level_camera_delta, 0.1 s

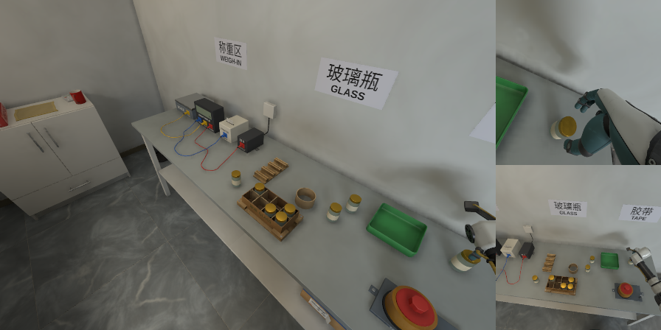R 698 597 300, 0 100 0, 88 0 48, 61, tips 15 9 125, 24 85 125, 7 85 125, -10 40 66, -21 39 59. Base. Camera 705, 0 65 76, 100 1 0

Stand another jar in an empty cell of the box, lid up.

R500507500500500500494t500504500i500495500m500495500r500500500l500500500
